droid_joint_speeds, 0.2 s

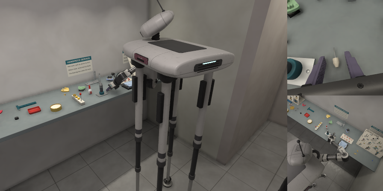R joints 52 108 -110 139 34 -48 -90, 691 136 867, 64 33 -69, 45 -90 -1, 43. Torso joints 600. Base. Camera -812 691 1595, 76 -47 -45, -52 -85 1

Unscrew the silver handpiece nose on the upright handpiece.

[0.11, -0.07, 0.31, -0.01, 0.52, -0.10, -0.10, 0.61, 0.005, 0.000, 0.000, 0.00]
